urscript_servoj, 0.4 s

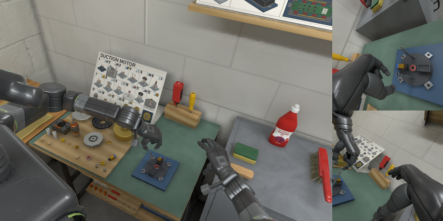R joints 95 53 -128 86 -135 -31 -135, 558 -184 152, 33 56 -76, 49 59 64, 96, tips 15 -12 123, 21 106 124, 4 106 125, -13 107 122, -28 104 102. L joints 73 29 -86 98 48 -61 35, 506 36 86, 5 12 -99, -78 63 4, 14, tips 15 -27 124, 16 -66 126, 7 -44 74, -10 -41 66, -22 -39 59. Torso joints 320. Base. Camera -17 -388 868, 63 44 -64, 62 -79 7
servoj([1.6605, 0.9216, -2.2296, 1.5080, -2.3589, -0.5330, -2.3514]) # right
rq_move(0) # right
set_thumb([0.015, -0.012, 0.123]) # right
set_index([0.021, 0.106, 0.124]) # right
set_middle([0.004, 0.106, 0.125]) # right
set_ring([-0.013, 0.107, 0.122]) # right
set_little([-0.028, 0.104, 0.102]) # right
servoj([1.2703, 0.5121, -1.5071, 1.7191, 0.8367, -1.0592, 0.6069]) # left
rq_move(219) # left
set_thumb([0.015, -0.027, 0.124]) # left
set_index([0.016, -0.066, 0.126]) # left
set_middle([0.007, -0.044, 0.074]) # left
set_ring([-0.010, -0.041, 0.066]) # left
set_little([-0.022, -0.039, 0.059]) # left
set_torso([0.320])
set_base([0.000, 0.000, 0.0000])

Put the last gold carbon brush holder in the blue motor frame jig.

servoj([1.6622, 0.9218, -2.2300, 1.5089, -2.3592, -0.5319, -2.3506]) # right
servoj([1.2516, 0.4549, -1.5243, 1.7811, 0.5908, -1.4762, 1.1350]) # left
set_thumb([0.015, -0.026, 0.124]) # left
set_index([0.015, -0.066, 0.126]) # left
set_little([-0.021, -0.039, 0.058]) # left
set_base([0.000, 0.000, -0.0001])
